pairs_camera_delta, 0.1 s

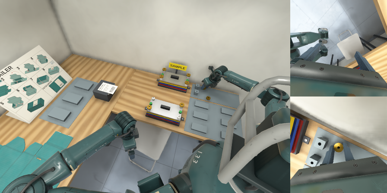R 446 -69 1080, -11 41 91, 94 -24 23, 29. L -75 221 665, -2 63 78, -30 -75 60, 110. Base. Camera 1654, 2 -63 -77

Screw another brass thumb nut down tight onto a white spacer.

R: position x=-5 y=-11 z=-17 rotation rx=+0.0 ry=+0.2 rz=+0.2 grip=-6 | base forward=+0 left=+0 turn_left=+0.0
